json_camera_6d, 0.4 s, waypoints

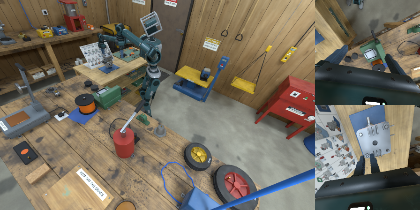R -717 -688 1736, -12 71 69, 79 49 -37, 16. L -327 -468 1199, -12 71 69, 25 70 -67, 110. Base. Camera 1887, 12 -71 -69
{"right": {"position": [-0.717, -0.688, 1.736], "rotation": [0.603, -0.505, 0.618, 0.789, 0.492, -0.368], "gripper": 0.016}, "left": {"position": [-0.327, -0.468, 1.199], "rotation": [0.960, -0.094, 0.265, 0.253, 0.698, -0.670], "gripper": 0.110}, "base": [0.000, 0.000, 0.000]}

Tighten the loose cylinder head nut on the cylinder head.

{"right": {"position": [-0.717, -0.689, 1.735], "rotation": [-0.181, -0.703, 0.688, 0.976, -0.044, 0.213], "gripper": 0.018}, "left": {"position": [-0.327, -0.468, 1.199], "rotation": [0.960, -0.094, 0.265, 0.253, 0.698, -0.670], "gripper": 0.110}, "base": [0.000, 0.000, 0.000]}
